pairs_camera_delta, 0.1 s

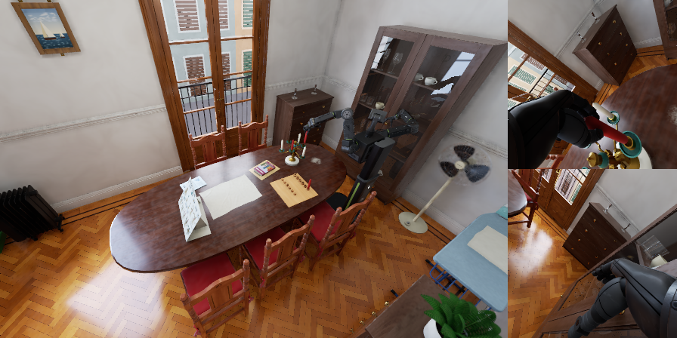R 1505 -504 2389, -3 75 66, -52 -57 63, 81, tips 13 -10 103, 18 89 104, 3 90 105, -11 90 102, -24 88 86. L 538 -364 2149, -8 76 65, 13 65 -74, 13, tips 13 -28 104, 20 -54 105, 5 -53 106, -8 -36 47, -18 -35 43. Base. Camera 1497, 3 -75 -66

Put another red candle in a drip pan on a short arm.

R: position x=+0 y=+0 z=-1 rotation rx=+0.1 ry=+0.0 rz=+0.0 | L: position x=+0 y=+3 z=+2 rotation rx=+0.2 ry=-0.1 rz=+0.0 grip=-13 thumb thumb_x=+0 thumb_y=-15 thumb_z=-5 index index_x=-1 index_y=+7 index_z=-2 middle middle_x=+0 middle_y=+8 middle_z=-3 ring ring_x=+0 ring_y=+0 ring_z=+0 little little_x=+0 little_y=+0 little_z=+0 | base forward=+0 left=+0 turn_left=+0.0
